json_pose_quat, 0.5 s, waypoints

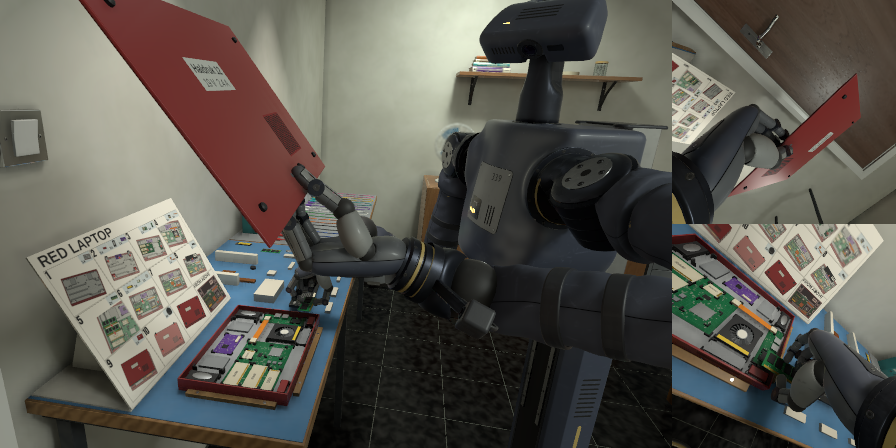R 443 -169 47, 5 -2 -100, 97 -25 5, 12, tips 18 28 107, 18 64 108, 6 45 62, -10 43 55, -22 41 51. L 482 321 443, 49 -14 86, -86 3 50, 0, tips 15 -41 124, 21 -53 125, 2 -50 125, -12 -48 117, -28 -53 108. Base. Camera 486 723 522, -11 -95 -29, -99 10 4
{"right": {"position": [0.443, -0.169, 0.047], "rotation": [0.022, 0.792, 0.610, 0.015], "gripper": 0.012, "thumb": [0.018, 0.028, 0.107], "index": [0.018, 0.064, 0.108], "middle": [0.006, 0.045, 0.062], "ring": [-0.010, 0.043, 0.055], "little": [-0.022, 0.041, 0.051]}, "left": {"position": [0.482, 0.321, 0.443], "rotation": [0.703, 0.226, 0.139, 0.660], "gripper": 0.000, "thumb": [0.015, -0.041, 0.124], "index": [0.021, -0.053, 0.125], "middle": [0.002, -0.050, 0.125], "ring": [-0.012, -0.048, 0.117], "little": [-0.028, -0.053, 0.108]}, "base": [0.000, 0.000, 0.000]}

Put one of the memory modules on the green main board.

{"right": {"position": [0.500, -0.062, 0.047], "rotation": [0.021, 0.791, 0.611, 0.016], "gripper": 0.000, "thumb": [0.017, 0.031, 0.105], "index": [0.018, 0.058, 0.106], "middle": [0.006, 0.045, 0.063], "little": [-0.021, 0.041, 0.051]}, "left": {"position": [0.482, 0.321, 0.444], "rotation": [0.703, 0.226, 0.138, 0.660], "thumb": [0.017, -0.079, 0.101], "index": [0.019, -0.030, 0.112], "middle": [0.005, -0.040, 0.119], "ring": [-0.012, -0.047, 0.117]}}
